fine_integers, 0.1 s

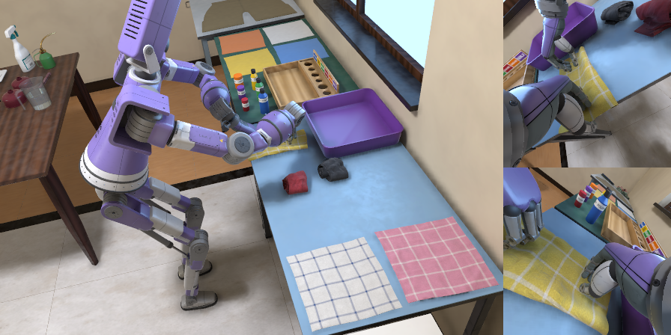R 567 54 776, 0 -3 -100, 8 100 -3, 11, tips 15 34 124, 21 60 126, 4 59 125, -13 61 122. L 389 55 779, -15 -1 -99, -99 -3 15, 33, tips 15 -23 124, 21 -71 126, 4 -71 125, -13 -72 122. Base. Camera 278 -1318 1876, 6 75 -66, 97 -20 -13
56721,5375,77579,-1332,-31368,508,1069,1479,3419,12430,2090,6032,12559,410,5943,12491,-1275,6060,12194,38870,5530,77900,21720,-21045,-1473,3276,1502,-2285,12421,2113,-7071,12566,411,-7050,12515,-1268,-7180,12152,0,0,0

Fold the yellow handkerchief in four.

56769,5350,77515,-1363,-31350,593,1183,1511,3380,12509,2128,6317,12629,341,5927,12498,-1277,6053,12196,38817,5592,77673,21699,-21029,-1563,3394,1513,-2265,12423,2124,-7333,12543,410,-7073,12564,-1266,-7186,12149,-12,1,1
